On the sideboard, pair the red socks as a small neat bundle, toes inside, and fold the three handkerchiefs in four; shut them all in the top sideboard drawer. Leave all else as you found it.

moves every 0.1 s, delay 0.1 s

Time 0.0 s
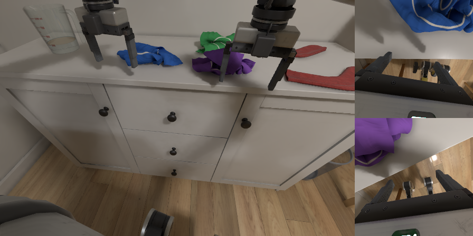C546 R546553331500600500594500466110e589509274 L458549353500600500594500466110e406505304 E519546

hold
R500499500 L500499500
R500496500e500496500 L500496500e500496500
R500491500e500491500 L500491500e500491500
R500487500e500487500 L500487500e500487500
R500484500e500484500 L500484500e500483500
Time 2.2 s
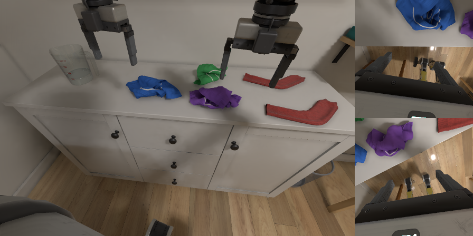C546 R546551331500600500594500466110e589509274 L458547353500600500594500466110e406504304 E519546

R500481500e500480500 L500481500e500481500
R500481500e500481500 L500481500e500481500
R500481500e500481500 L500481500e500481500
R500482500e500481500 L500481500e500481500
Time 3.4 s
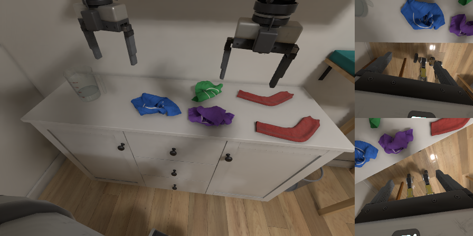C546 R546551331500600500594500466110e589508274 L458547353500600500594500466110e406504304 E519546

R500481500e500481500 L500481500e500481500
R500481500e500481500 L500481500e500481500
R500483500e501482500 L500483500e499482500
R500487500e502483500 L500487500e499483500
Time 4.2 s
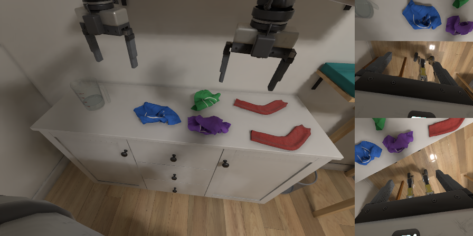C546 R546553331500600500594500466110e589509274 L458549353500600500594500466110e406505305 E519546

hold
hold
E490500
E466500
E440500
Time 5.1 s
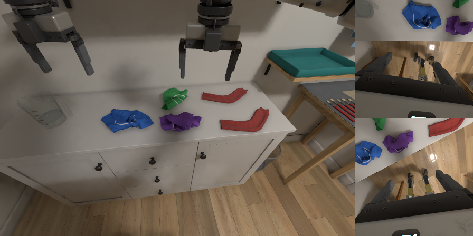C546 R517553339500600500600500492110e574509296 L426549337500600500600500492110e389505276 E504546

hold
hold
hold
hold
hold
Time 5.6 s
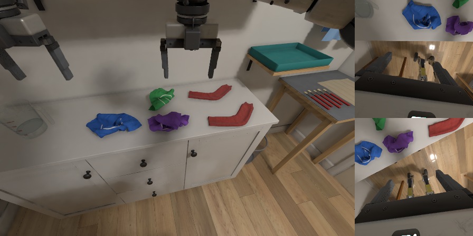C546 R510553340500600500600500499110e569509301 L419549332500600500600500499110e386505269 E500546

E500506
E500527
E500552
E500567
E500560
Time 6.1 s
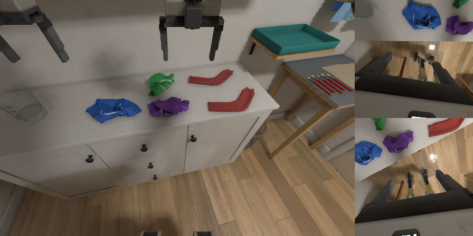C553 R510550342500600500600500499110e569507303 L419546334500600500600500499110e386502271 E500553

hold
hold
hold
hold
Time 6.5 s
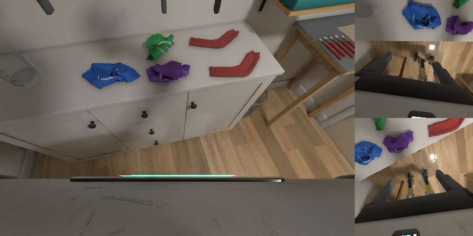C563 R510547345500600500600500499110e569503305 L419543336500600500600500499110e386499273 E500563

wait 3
B500500498
B500500493
B500500484
B500500474
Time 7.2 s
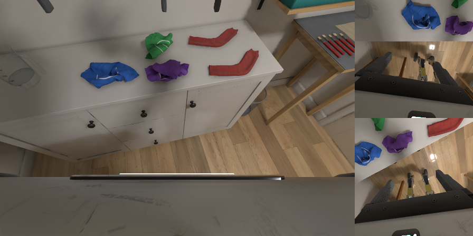C563 R510547345500600500600500499110e569503306 L419543336500600500600500499110e386499273 E500563

R501500500 L501500501 B500500464
B500500456
R501500500 B500500449
R501500500 L501500500 B500500442
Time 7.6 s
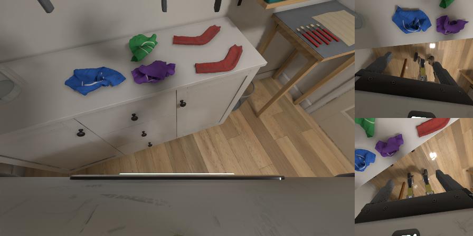C563 R510547345500600500600500499110e568503307 L419543337500600500600500499110e385499271 E500563

R501500500 B500500435
B500500430
R501500500 B500500425
B500500422
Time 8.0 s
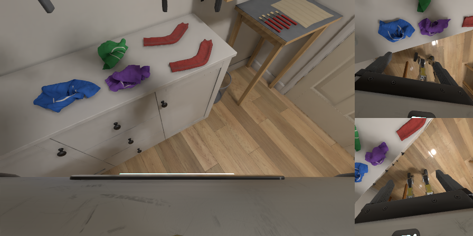C563 R510547345500600500600500499110e567503307 L419543337500600500600500499110e385499270 E500563

L501499500 B500500419
B500500418
B500500417
L500500500 B500500418
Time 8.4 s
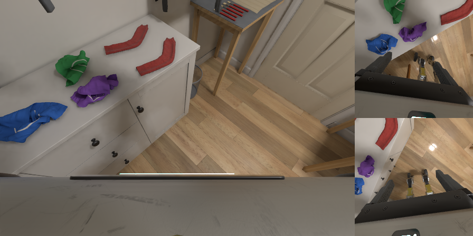C563 R510547345500600500600500499110e567503307 L419543337500600500600500499110e385499270 E500563

B500500421
B500500424
B500500427
B500500432
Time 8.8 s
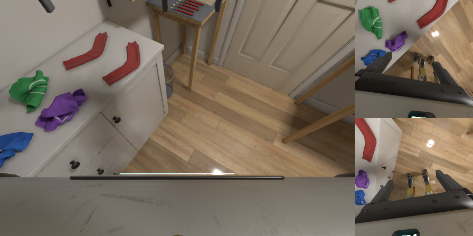C563 R510547345500600500600500499110e567503307 L419543337500600500600500499110e385499271 E500563

B500500438
B500500445
L499500499 B500500453
R499500500 B500500461
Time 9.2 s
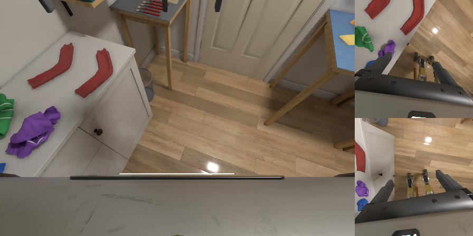C563 R510547345500600500600500499110e568503307 L419543337500600500600500499110e385499272 E500563

B500500469
L499500500 B500500478
R499500500 B500500487
L498500499 B502500496
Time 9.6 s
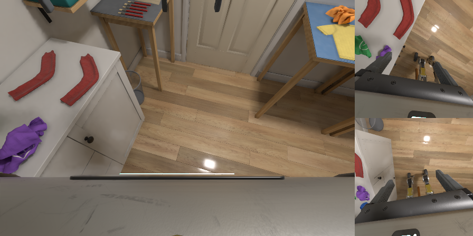C563 R510547345500600500600500499110e569503306 L419543337500600500600500499110e386499273 E500563

B512500500
B527500501
B542500500
L501502504 B552500499
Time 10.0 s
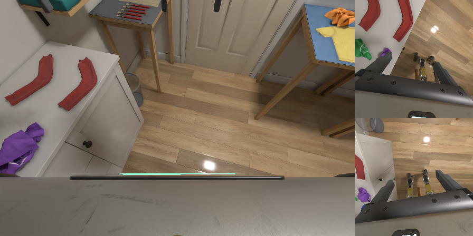C563 R510547345500600500600500499110e569503304 L419543336500600501600500499110e386499272 E500563

B557500499
B556500499
B550500500
B539500500
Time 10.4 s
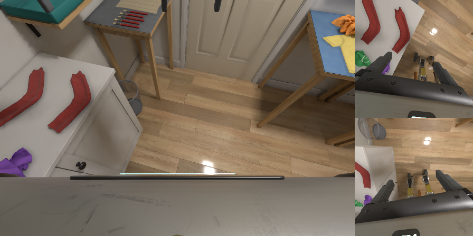C563 R510547345500600500600500499110e569503302 L419543336500600500600500499110e386499270 E500563

B525500500
B510500502
B502500513
B502500529
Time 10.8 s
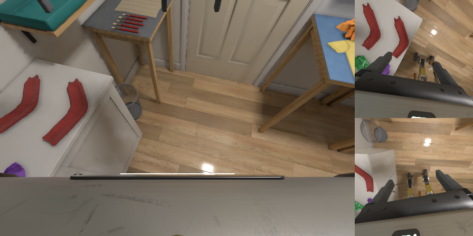C563 R510547345500600500600500499110e569503305 L419543336500600500600500499110e386499273 E500563

R498500500 L498500499 B505500542
B507500544
B505500534
hold
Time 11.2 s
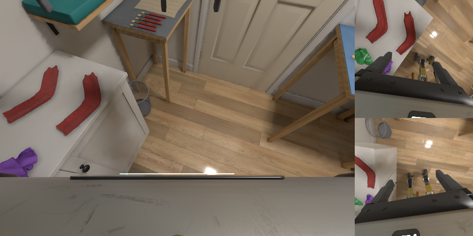C563 R510547345500600500600500499110e570503304 L419543336500600500600500499110e387499274 E500563

R502499499 L502499500 B501500503
L502500501 B501500500
B501500503
B501500506
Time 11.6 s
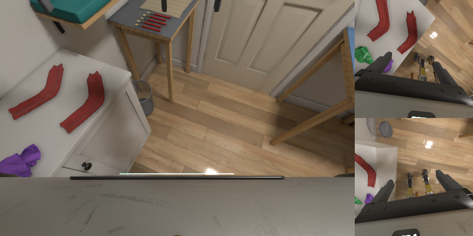C563 R510547345500600500600500499110e569503305 L419543336500600500600500499110e386499273 E500563

B501500508
B501500510
B501500511
B502500512
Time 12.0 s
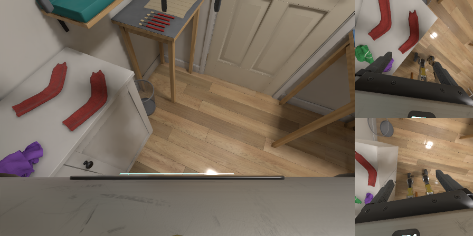C563 R510547345500600500600500499110e570503305 L419543336500600500600500499110e386499274 E500563

B502500513
B502500514
B502500515
B502500516
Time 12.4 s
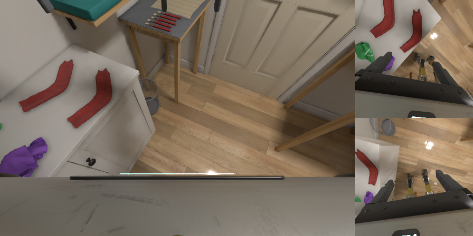C563 R510547345500600500600500499110e570503305 L419543336500600500600500499110e386499274 E500563

B503500517
B503500518
B503500518
B502500518
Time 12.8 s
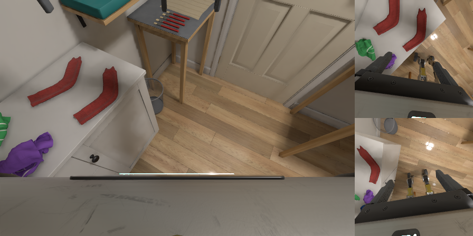C563 R510547345500600500600500499110e570503305 L419543336500600500600500499110e386499274 E500563

B502500517
B502500517
B503500517
B503500517
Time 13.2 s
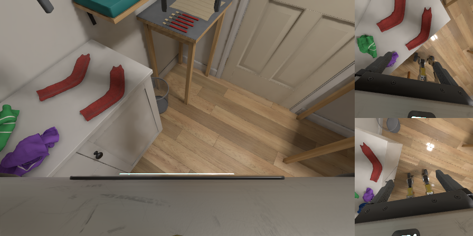C563 R510547345500600500600500499110e570503305 L419543336500600500600500499110e386499274 E500563

B502500516
B502500515
B502500514
B502500513
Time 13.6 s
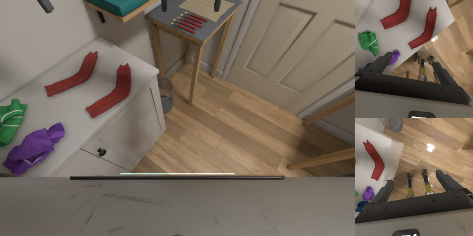C563 R510547345500600500600500499110e570503305 L419543337500600500600500499110e386499274 E500563

B502500512
B501500511
B501500509
B501500507
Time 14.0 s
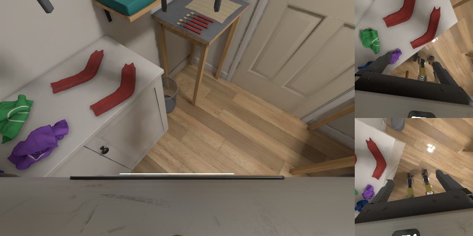C563 R510547345500600500600500499110e570503305 L419543336500600500600500499110e386499274 E500563

B501500506
B501500504
hold
B500500501
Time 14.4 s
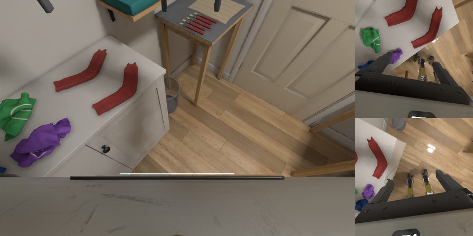C563 R510547345500600500600500499110e569503305 L419543337500600500600500499110e386499273 E500563

B500500502
B500500503
B501500504
B501500506
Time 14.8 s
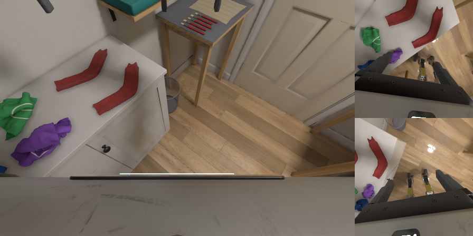C563 R510547345500600500600500499110e569503305 L419543336500600500600500499110e386499273 E500563

B501500507
B501500508
B501500508
B501500508
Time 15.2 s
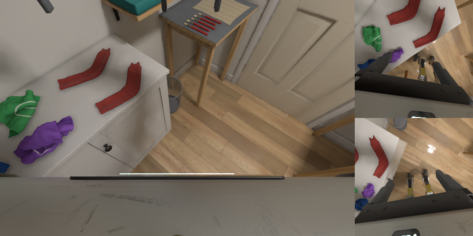C563 R510547345500600500600500499110e570503305 L419543337500600500600500499110e386499274 E500563

B501500507
B501500507
B501500506
B501500505
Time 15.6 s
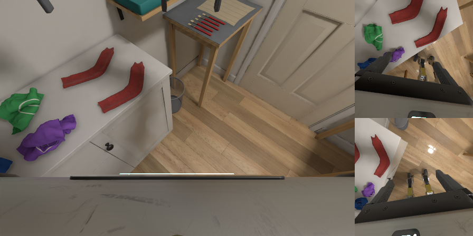C563 R510547345500600500600500499110e569503305 L419543336500600500600500499110e386499274 E500563

B500500503
hold
hold
hold
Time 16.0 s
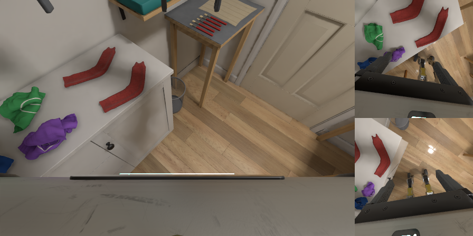C563 R510547345500600500600500499110e569503305 L419543337500600500600500499110e386499273 E500563

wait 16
E503497
E517479
E541448
E569413
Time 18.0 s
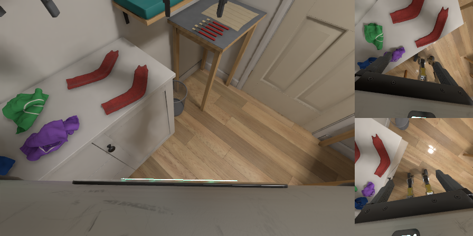C561 R514548344500600500600500495110e572504302 L423544339500600500600500496110e387500277 E502561

E592384
E606367
E608364
E597376
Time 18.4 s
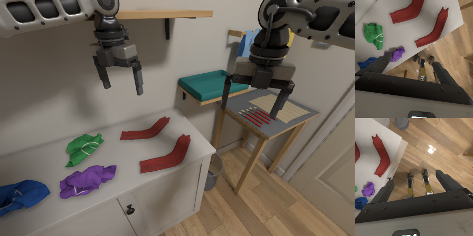C533 R554558325500600500591500459110e593514265 L468554354500600500591500459110e412510310 E524533

E576403
E548439
hold
hold
